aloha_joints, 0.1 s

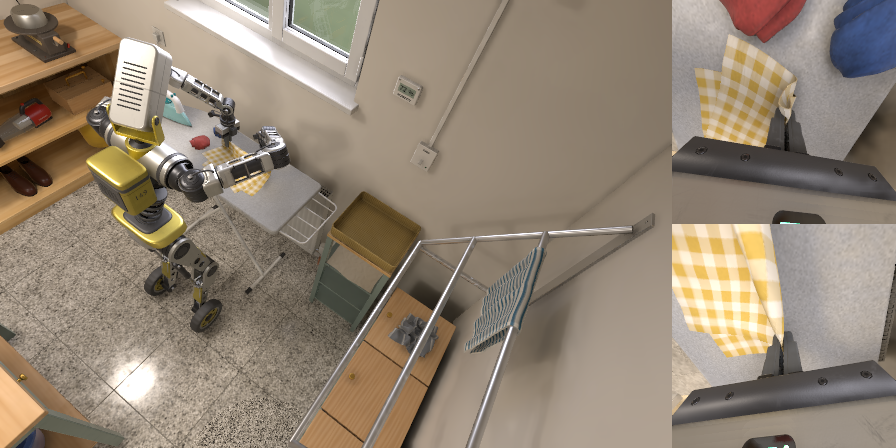R joints 102 30 -124 86 -72 66 -41, 477 -168 929, -8 0 -100, 100 -2 -8, 2. L joints 104 12 -128 78 -62 63 142, 479 67 932, -8 0 -100, 100 -2 -8, 3. Torso joints 462. Base. Camera -449 -926 2195, 56 20 -80, 55 -82 18
[1.817, 0.202, -2.231, 1.369, -1.083, 1.099, 2.487, 0.02, 1.788, 0.517, -2.170, 1.508, -1.253, 1.156, -0.711, 0.02, 0.462, 0.000, 0.000, 0.000]

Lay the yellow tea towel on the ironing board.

[1.755, 0.161, -2.224, 1.256, -1.069, 1.122, 2.433, 0.03, 1.740, 0.495, -2.164, 1.420, -1.240, 1.161, -0.769, 0.03, 0.462, 0.000, 0.000, 0.000]
